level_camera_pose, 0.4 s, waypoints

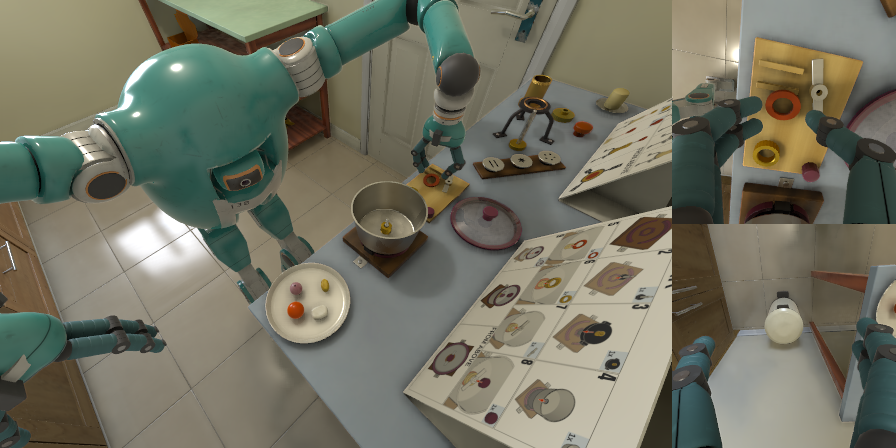R -301 369 67, 0 100 0, 72 0 69, 126, tips 0 -75 146, 12 74 147, -12 74 147. L 219 509 560, 4 100 3, 79 -1 -62, 40, tips 0 29 146, 12 -28 147, -12 -28 147. Base. Camera 1422, -4 79 62, 100 5 0
R425592267500600500572500569126t500500500i500500500m500500500 L555627390504600503579499438040t500500500i500500500m500500500 B500500500

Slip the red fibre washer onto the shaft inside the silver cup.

L555634390504600503579499438040
